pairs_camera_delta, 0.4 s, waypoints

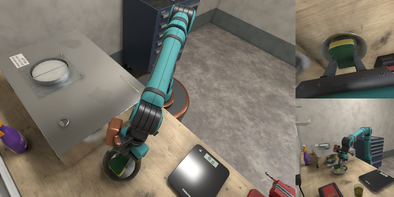R -90 225 608, -38 76 54, 70 61 -37, 45. Camera 1583, 12 -61 -78

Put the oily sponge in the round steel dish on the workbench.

position x=-3 y=+14 z=+18 rotation rx=+0.1 ry=+0.4 rz=+0.5 grip=-2
